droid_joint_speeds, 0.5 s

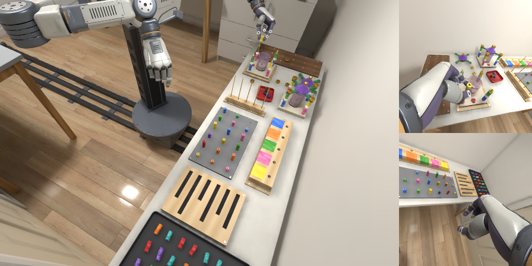R joints 97 54 -92 130 -122 91 -89, 485 -193 1010, 0 0 -100, 97 -26 0, 17, tips 15 24 125, 15 69 126, 6 43 74, -10 40 66, -22 39 60. L joints 91 111 -113 129 51 -20 88, 427 391 945, 38 -60 -70, -84 -54 0, 2, tips 15 -34 124, 16 -59 125, 7 -44 66, -10 -42 59, -21 -41 54. Torso joints 676. Base. Camera 1014 -471 1517, -44 38 -81, 61 79 4

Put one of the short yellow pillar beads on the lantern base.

[0.00, 0.00, 0.00, 0.00, 0.00, 0.00, 0.00, 0.82, 0.000, 0.000, 0.000, 0.000, 0.000, 0.000, 0.000, 0.000, 0.000, 0.000, 0.000, 0.000, 0.000, 0.000, 0.000, 0.06, 0.00, -0.11, -0.01, -0.13, 0.04, 0.08, 1.00, 0.000, 0.000, 0.000, 0.000, 0.000, 0.000, 0.000, 0.000, 0.000, 0.000, 0.000, 0.000, 0.000, 0.000, 0.000, 0.000, 0.000, 0.000, 0.000]
